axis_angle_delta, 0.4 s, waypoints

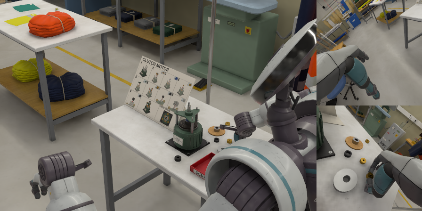R 585 -536 759, -1 0 -100, 49 -87 0, 8, tips 24 36 133, 28 74 135, 9 56 78. L 634 436 1001, 0 0 -100, -100 0 0, 119, tips 21 13 152, 30 -130 154, 6 -130 154. Base. Camera -319 856 1924, 63 -60 -49, -69 -73 0

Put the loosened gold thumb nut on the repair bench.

right position: 0.0 0.0 0.1; rotation: 0.31 0.90 0.31 0.4; gripper: 1.0; thumb: 0.0 -0.1 0.0; index: 0.0 0.2 0.0; middle: 0.0 0.0 0.0
left position: 0.1 0.0 0.0
base: 0.0 0.0 0.0
